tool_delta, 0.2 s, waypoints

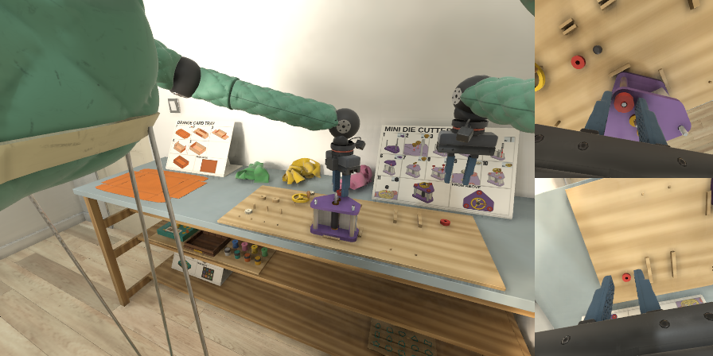R 480 266 619, 0 100 0, -89 0 46, 29. L 213 336 737, 0 100 0, 36 0 -93, 33. Base. Camera 458, -2 36 93, 100 5 0

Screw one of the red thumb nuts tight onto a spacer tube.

R500500500 L500500500500500488500 B500500500
